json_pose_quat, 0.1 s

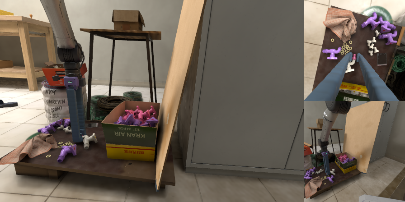R 740 -471 129, 1 -1 -100, 77 -64 1, 24. Camera -67 -225 560, 71 -65 -29, -67 -74 4
{"arm": {"position": [0.740, -0.471, 0.129], "rotation": [0.008, 0.906, 0.423, 0.000], "gripper": 0.024}}

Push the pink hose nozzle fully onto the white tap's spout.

{"arm": {"position": [0.741, -0.474, 0.128], "rotation": [0.008, 0.903, 0.429, 0.000], "gripper": 0.018}}
